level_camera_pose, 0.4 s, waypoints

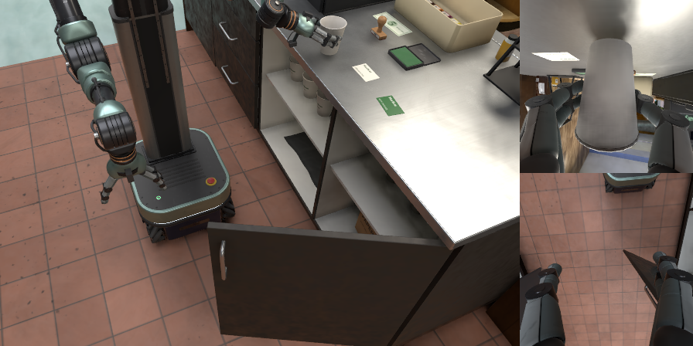R -304 893 693, -5 100 8, 92 2 38, 126, tips 0 -75 146, 12 74 147, -12 74 147. L 255 798 1283, 89 41 19, -21 0 98, 61, tips 0 42 145, 12 -36 146, -12 -37 146. Camera 1758, 2 76 65, 100 -2 0
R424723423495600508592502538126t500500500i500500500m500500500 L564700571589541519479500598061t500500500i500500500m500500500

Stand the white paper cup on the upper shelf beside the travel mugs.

L561696552591541508492500600059t500499500i500501500m500501500
